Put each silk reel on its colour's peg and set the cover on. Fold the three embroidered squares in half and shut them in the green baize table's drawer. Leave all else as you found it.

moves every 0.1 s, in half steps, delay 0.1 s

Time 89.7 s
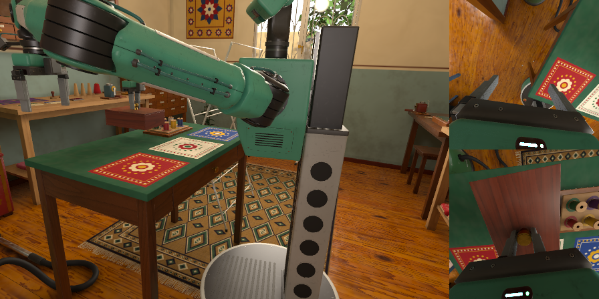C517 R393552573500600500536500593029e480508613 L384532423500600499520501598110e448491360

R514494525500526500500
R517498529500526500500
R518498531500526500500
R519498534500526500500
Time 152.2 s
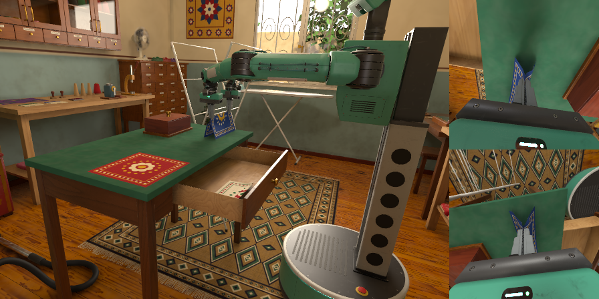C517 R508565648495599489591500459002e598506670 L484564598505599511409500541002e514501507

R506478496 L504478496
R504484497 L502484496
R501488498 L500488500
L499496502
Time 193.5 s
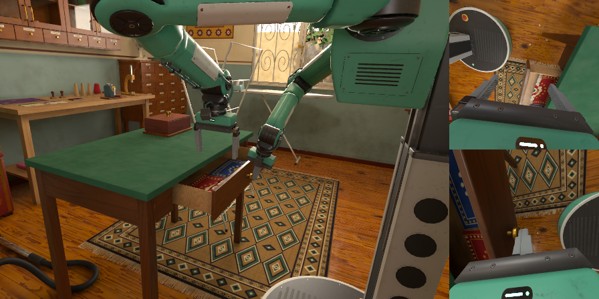C517 R533617519480595524587528460000e587516571 L494567443504599511409499541110e464478356

R442498523505500516500
R442498523506500514500e479498494
R442498523506500514500
R442498523505498513500
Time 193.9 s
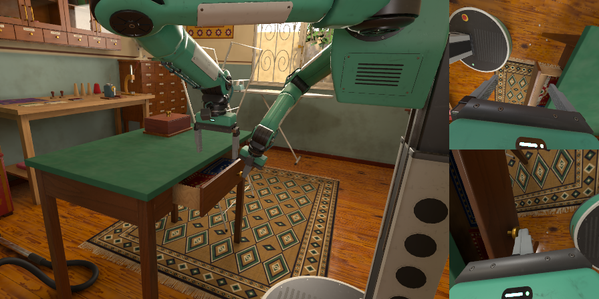C517 R522617524472592528584537461000e584516570 L494567443504599511409499541110e464478356

R443498521505498513500
R443498521506500514500
R443498521506500514500
R446496518505500513500
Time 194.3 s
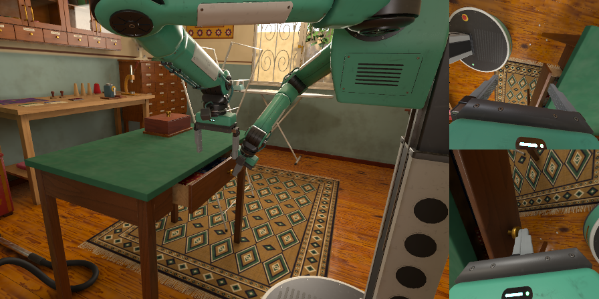C517 R512617529465588531581545463000e582517568 L494567443504599511409499541110e464478356

R454496515504500511500
R462496510502498510500e481498493
R467496508503498508500e480494495
R471496506
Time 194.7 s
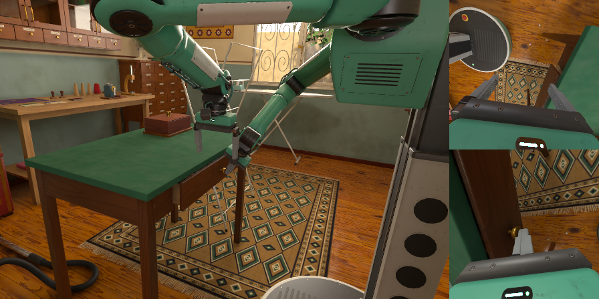C517 R505618533460586533579550464000e579517567 L494567443504599511409499541110e464478355

R476496504
hold
R487496498
hold
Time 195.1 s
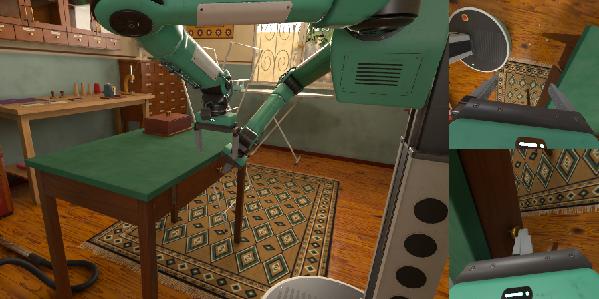C517 R502618534460585534578551464000e578517567 L494567443504599511409499541110e464478355

hold
R486496497499498506500
R481496497
R477494497499498506500e487496496
R475494497499498506500e484494496
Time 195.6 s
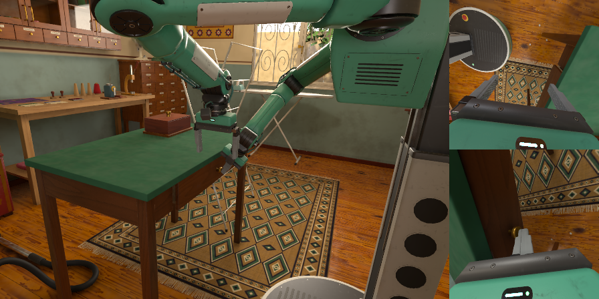C517 R501618534459585534578552465000e577516567 L494567444504599511409499541110e464478355

R476494495e487496496
R479494494
R480494495
R479494497
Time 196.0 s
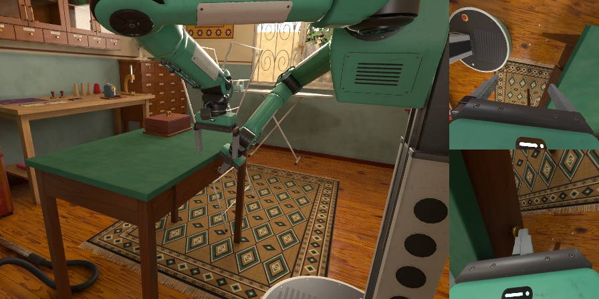C517 R499618535458584534577552464000e576516567 L494567444504599511409499541110e464478356

R479494497
R479492497
R480492495
R479492497
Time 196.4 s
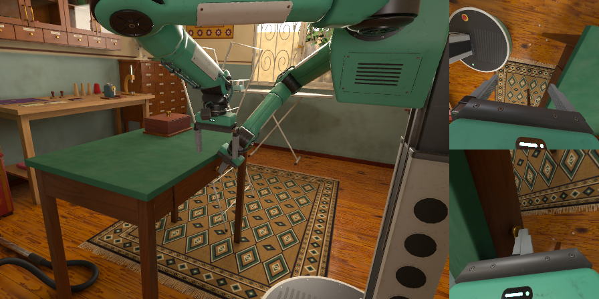C517 R497618536459585534578552464000e575516566 L494567444504599511409499541110e464478355

R479492497
R479492497
R479492497
R478492496
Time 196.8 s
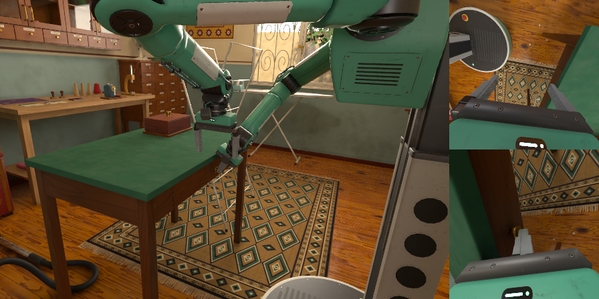C517 R497618536459585534578552464000e574515566 L494567444504599511409499541110e464478355

R474492498
R471492499
R498500499500500500500
hold
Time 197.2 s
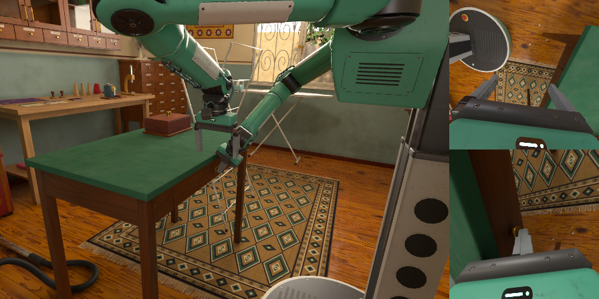C517 R497618536460585533578551464000e574515566 L494567443504599511409499541110e464478355

R499500497
hold
hold
hold
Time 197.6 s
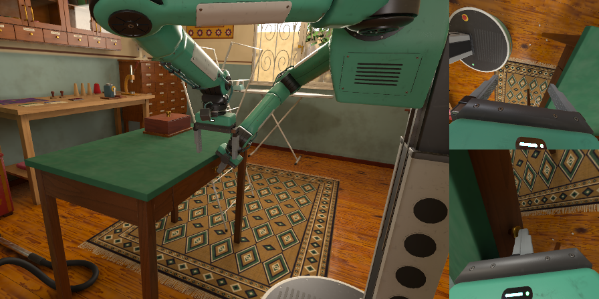C517 R497618536460585534578551464000e574515566 L494567443504599511409499541110e464478355

R510492494499500502510
R524486487499500502513
R540482482
R551476478500500500510
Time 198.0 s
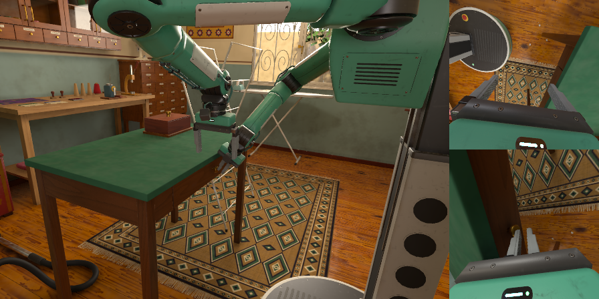C517 R501615534459585533578551464013e577515568 L494567443504599511409500541110e464478355

R555466478501500498500
R554458480500500496525e522478520
R553452484495500488500e517464524
R553446484490498479525
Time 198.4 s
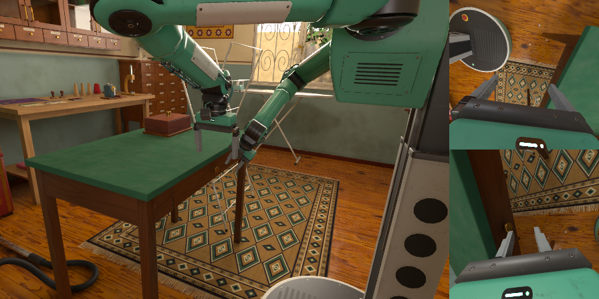C517 R513607529463587532580547463048e583510573 L494567443504599511409499541110e464478355

R551442487489498477500
R547440490489500477521
R547438490490500479500
R547440490490500479514
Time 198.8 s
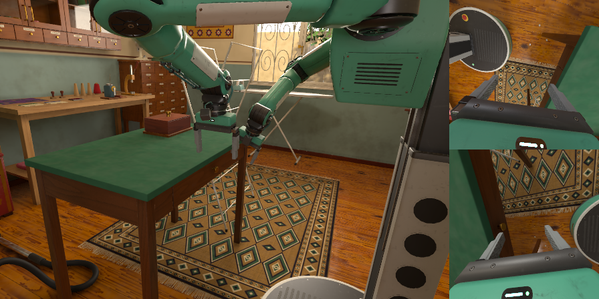C517 R524593527478594524587531461089e588500578 L494567443504599511409499541110e464478355

R542448492492500480500
R532456494493500483508
R523468494495500488500
R518478495497500492500
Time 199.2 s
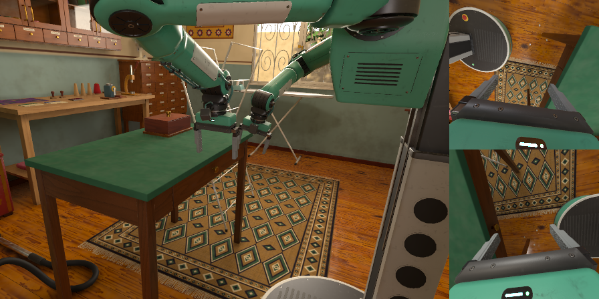C517 R531584526489598519590518460110e592494581 L494567443504599511409499541110e464478355

R511486496
hold
hold
hold
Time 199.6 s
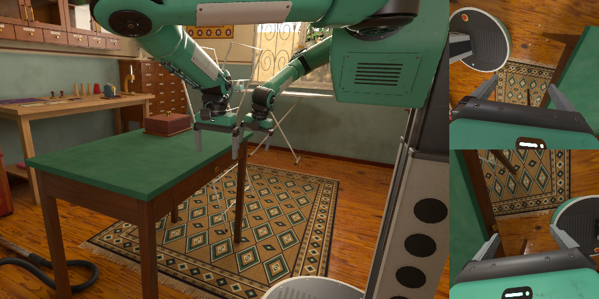C517 R532582525491598518590516460110e592494581 L494567443504599511409499541110e464478355

hold
hold
hold
hold
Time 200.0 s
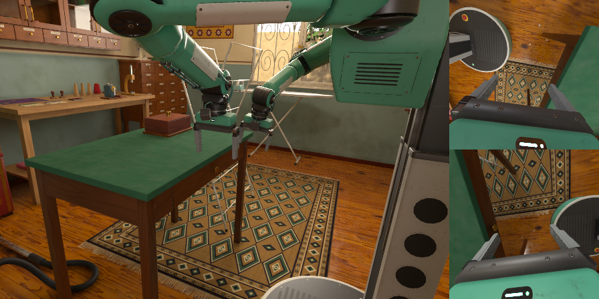C517 R532582525491598518590516460110e592494581 L494567443504599511409499541110e464478355

hold
hold
hold
hold
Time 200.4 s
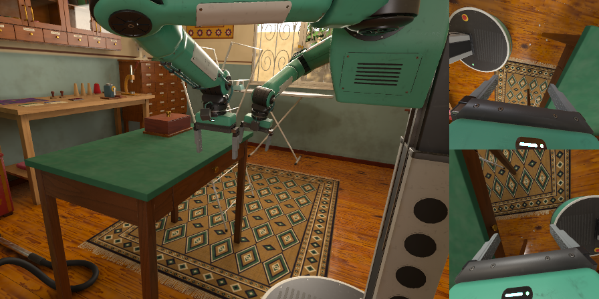C517 R532582525491598518590516460110e592494581 L494567443504599511409499541110e464478355

done
